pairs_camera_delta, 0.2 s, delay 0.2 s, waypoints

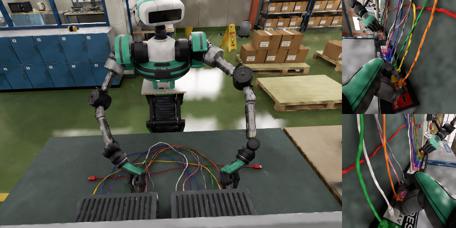R -144 343 813, 8 98 -17, 99 -5 16, 6, tips 18 32 124, 16 61 126, 7 45 63, -10 43 56, -22 42 51. L 254 330 809, 0 99 -13, 100 0 -4, 7, tips 16 -30 124, 17 -59 124, 7 -45 63, -10 -43 56, -22 -42 51. Base. Camera 795, -3 -81 -59

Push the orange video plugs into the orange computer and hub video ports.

R: position x=-1 y=+7 z=-9 rotation rx=-0.2 ry=-1.6 rz=+0.6 grip=-6 thumb thumb_x=+0 thumb_y=+35 thumb_z=-17 index index_x=+8 index_y=-37 index_z=-20 middle middle_x=+0 middle_y=+0 middle_z=+0 ring ring_x=+0 ring_y=+0 ring_z=+0 little little_x=+1 little_y=+1 little_z=+0 | L: position x=-1 y=+5 z=-6 rotation rx=-0.1 ry=+1.5 rz=-2.0 grip=-7 thumb thumb_x=+1 thumb_y=-35 thumb_z=-16 index index_x=+5 index_y=+31 index_z=-17 middle middle_x=+0 middle_y=+0 middle_z=+0 ring ring_x=+0 ring_y=+0 ring_z=+0 little little_x=+1 little_y=+1 little_z=+1 | base forward=+0 left=+0 turn_left=+0.0
